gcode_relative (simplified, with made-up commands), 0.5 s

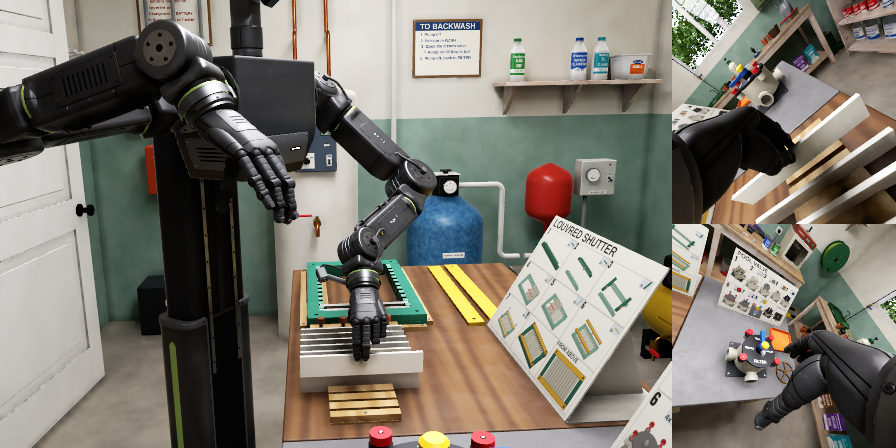R 401 -440 413, 0 0 -100, 100 0 0, 81, tips 13 -10 103, 18 89 104, 3 90 105, -11 90 102, -24 88 86. L 366 -117 89, 7 -11 -99, -55 83 -13, 0, tips 12 -33 103, 19 -45 105, 5 -45 105, -8 -34 50, -17 -33 46. Base. Camera 820 -969 539, -49 84 -21, 86 50 -2

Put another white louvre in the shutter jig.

T2 G91 G1 X-47.6 Y98.2 Z6.6 A13.2 B8.7 C1.2 S0.0
T2 M100 (ring) -0.7 -0.3 -2.8
T2 M100 (little) -0.7 -1.1 -2.0
